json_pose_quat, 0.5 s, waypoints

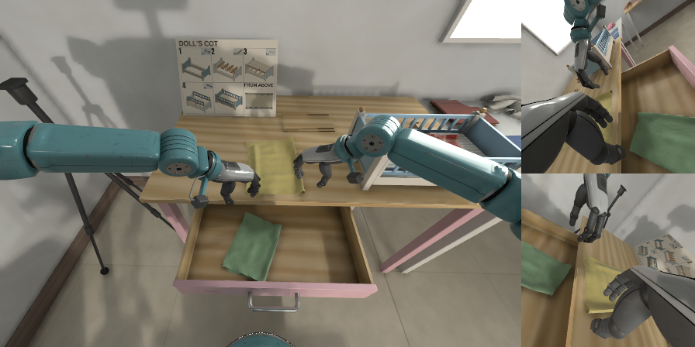R 544 -142 858, 0 0 -100, 59 81 0, 46, tips 15 16 124, 21 77 125, 4 78 125. L 480 50 862, 0 -1 -100, -51 86 0, 46, tips 15 -16 125, 21 -78 125, 4 -77 125. Base. Head 0 49. Camera 165 0 1312, 66 0 -75, 0 -100 0
{"right": {"position": [0.544, -0.142, 0.858], "rotation": [0.001, 0.311, 0.950, 0.000], "gripper": 0.046, "thumb": [0.015, 0.016, 0.124], "index": [0.021, 0.077, 0.125], "middle": [0.004, 0.078, 0.125]}, "left": {"position": [0.480, 0.050, 0.862], "rotation": [0.003, 0.262, -0.965, 0.003], "gripper": 0.046, "thumb": [0.015, -0.016, 0.125], "index": [0.021, -0.078, 0.125], "middle": [0.004, -0.077, 0.125]}, "base": [0.000, 0.000, 0.000], "head": [-0.001, 0.849]}

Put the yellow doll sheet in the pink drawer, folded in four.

{"right": {"position": [0.632, -0.125, 0.858], "rotation": [-0.015, 0.534, 0.845, 0.015]}, "left": {"position": [0.603, 0.026, 0.860], "rotation": [0.013, 0.534, -0.845, 0.019], "thumb": [0.015, -0.017, 0.125], "index": [0.021, -0.077, 0.125]}}
